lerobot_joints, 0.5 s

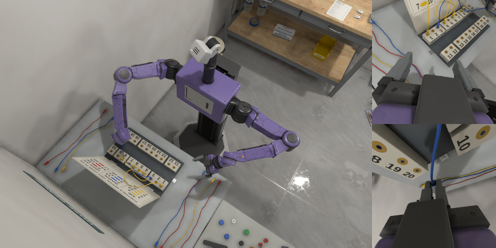R joints 112 35 46 88 -49 -111 13, 517 -327 939, -17 -52 -84, 93 -37 4, 12. L joints 103 97 77 138 -72 -45 1, 444 215 1055, 53 -59 -61, -75 -66 -1, 94. Torso joints 773. Base. Camera 829 405 2477, -36 -25 -90, -59 81 1
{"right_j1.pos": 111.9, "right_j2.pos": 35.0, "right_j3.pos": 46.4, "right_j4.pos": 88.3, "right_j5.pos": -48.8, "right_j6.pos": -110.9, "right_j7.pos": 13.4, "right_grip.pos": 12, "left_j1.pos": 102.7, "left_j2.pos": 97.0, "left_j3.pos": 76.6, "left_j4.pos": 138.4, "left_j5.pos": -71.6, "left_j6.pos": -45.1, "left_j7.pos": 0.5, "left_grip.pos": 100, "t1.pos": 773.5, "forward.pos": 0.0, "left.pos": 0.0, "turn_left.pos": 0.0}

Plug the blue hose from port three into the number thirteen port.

{"right_j1.pos": 118.1, "right_j2.pos": 52.3, "right_j3.pos": 63.1, "right_j4.pos": 115.4, "right_j5.pos": -56.4, "right_j6.pos": -81.9, "right_j7.pos": 18.1, "right_grip.pos": 0, "left_j1.pos": 102.7, "left_j2.pos": 97.0, "left_j3.pos": 76.6, "left_j4.pos": 138.5, "left_j5.pos": -71.6, "left_j6.pos": -45.2, "left_j7.pos": 0.7, "left_grip.pos": 100, "t1.pos": 773.1, "forward.pos": 0.0, "left.pos": 0.0, "turn_left.pos": 0.0}
